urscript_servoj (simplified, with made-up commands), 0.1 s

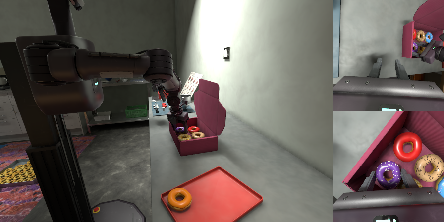R joints 87 3 -111 75 -55 -5 -62, 519 81 31, 18 18 -97, 70 -71 -1, 65. L joints 104 84 -108 113 -59 12 -60, 472 309 168, 28 -40 -87, -7 -92 39, 35. Torso joints 734. Base. Camera 306 -732 431, 16 94 -31, 98 -19 -6
right: servoj([1.5161, 0.0533, -1.9403, 1.3125, -0.9616, -0.0838, -1.0742])
right: rq_move(104)
left: servoj([1.8125, 1.4697, -1.8767, 1.9642, -1.0382, 0.2128, -1.0453])
left: rq_move(174)
set_torso([0.734])
set_base([0.000, 0.000, 0.0000])

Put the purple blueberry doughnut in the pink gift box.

right: servoj([1.4961, 0.0450, -1.9509, 1.2931, -0.9398, -0.0953, -1.0848])
right: rq_move(70)
set_base([0.000, 0.000, -0.0001])
